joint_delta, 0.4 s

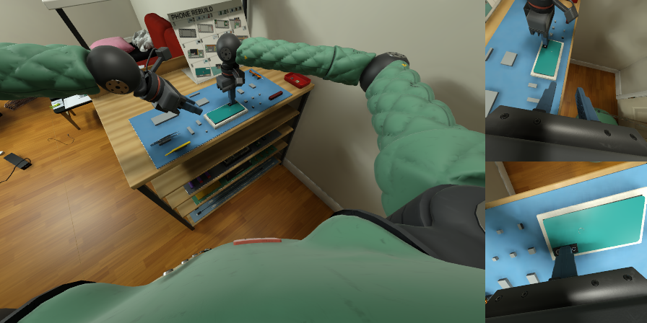R joints 81 40 -83 105 -97 93 41, 759 -124 44, 0 0 -100, -41 91 0, 0. L joints 107 51 -105 137 78 -42 27, 580 29 173, 27 -61 -74, -91 -41 0, 38. Torso joints 578. Base. Camera 130 -16 504, 54 -13 -83, -24 -97 0

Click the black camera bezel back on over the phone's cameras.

R506501493502503496502500 L501500500501499499502500 B500500500
